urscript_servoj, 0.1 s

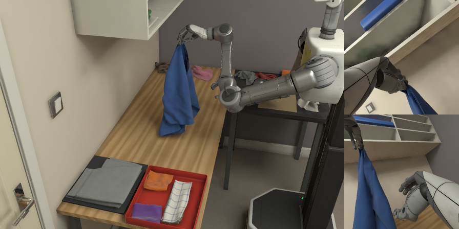R joints 3 28 -42 129 119 61 -59, 555 -118 252, 88 35 -31, 47 -69 56, 49, tips 13 18 134, 25 83 135, 6 83 135, -12 83 131. L joints 61 12 -39 103 -14 -87 53, 735 -17 570, 70 -1 -71, -71 1 -70, 0, tips 18 -46 135, 27 -56 136, 8 -54 135, -11 -51 132. Torso joints 858. Base. Camera 378 1663 1195, 20 -83 -53, -97 -24 0
servoj([0.0447, 0.4811, -0.7270, 2.2514, 2.0711, 1.0689, -1.0363]) # right
rq_move(135) # right
set_thumb([0.013, 0.018, 0.134]) # right
set_index([0.025, 0.083, 0.135]) # right
set_middle([0.006, 0.083, 0.135]) # right
set_ring([-0.012, 0.083, 0.131]) # right
servoj([1.0690, 0.2140, -0.6850, 1.7994, -0.2523, -1.5250, 0.9310]) # left
rq_move(255) # left
set_thumb([0.018, -0.046, 0.135]) # left
set_index([0.027, -0.056, 0.136]) # left
set_middle([0.008, -0.054, 0.135]) # left
set_ring([-0.011, -0.051, 0.132]) # left
set_torso([0.858])
set_base([0.000, 0.000, 0.0000])

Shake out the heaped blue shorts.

servoj([0.0447, 0.4748, -0.7254, 2.2553, 2.0805, 1.0800, -1.0469]) # right
servoj([1.0713, 0.2154, -0.6860, 1.7996, -0.2563, -1.5223, 0.9300]) # left
set_thumb([0.024, -0.092, 0.108]) # left
set_index([0.018, -0.029, 0.122]) # left
set_middle([0.006, -0.041, 0.128]) # left
set_ring([-0.011, -0.051, 0.131]) # left
set_base([0.000, 0.000, -0.0001])
